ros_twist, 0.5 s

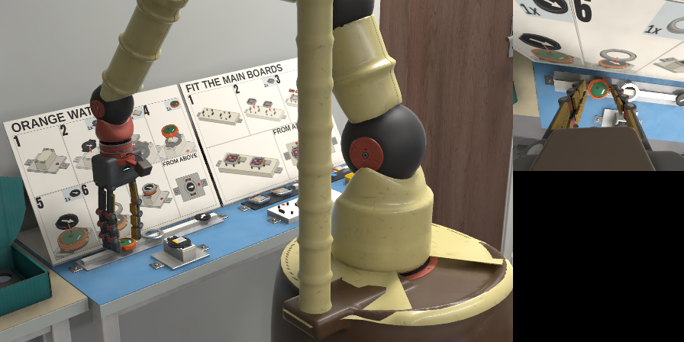R 565 191 37, 0 0 -100, 23 -97 0, 53. Camera -753 829 721, 75 -56 -36, -60 -80 -2

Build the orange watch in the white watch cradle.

twist: {linear: {x: 0.000, y: 0.000, z: 0.000}, angular: {x: 0.00, y: 0.00, z: 0.00}}
gripper: {position: 0.038}
